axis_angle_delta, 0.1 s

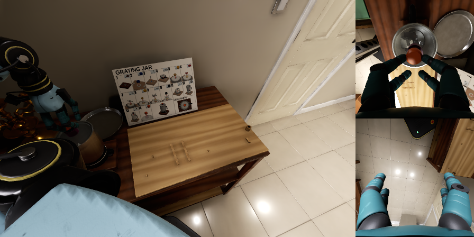R 365 -298 491, 0 0 -100, 48 88 0, 112, tips 19 -66 131, 19 66 131, -19 66 131, -19 -66 131. L 175 501 270, 0 0 -100, 70 72 0, 27, tips 19 20 131, 19 -23 132, -19 -15 130, -19 16 130. Base. Head 33 49. Camera 117 43 626, 55 36 -75, 54 -84 0

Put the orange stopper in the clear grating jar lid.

right position: 0.0 0.0 0.0; index: 0.0 0.0 0.0; middle: 0.0 0.0 0.0; ring: 0.0 0.0 0.0
left position: 0.1 0.0 -0.6; gripper: 1.2; thumb: 0.0 -0.6 -0.2; index: 0.0 1.0 -0.3; middle: 0.0 0.2 -0.1; ring: 0.0 -0.3 -0.1
base: 0.0 0.0 0.0
